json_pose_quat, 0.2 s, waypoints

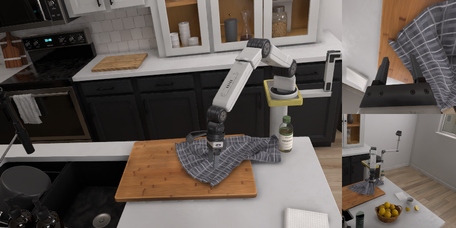R 643 -333 105, 28 -14 -95, -89 -41 -20, 42. Camera 1486 -233 819, -84 -23 -49, -17 97 -16
{"arm": {"position": [0.643, -0.333, 0.105], "rotation": [0.020, -0.826, 0.541, -0.157], "gripper": 0.042}}

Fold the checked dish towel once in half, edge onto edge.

{"arm": {"position": [0.671, -0.355, 0.095], "rotation": [0.024, -0.772, 0.611, -0.172]}}
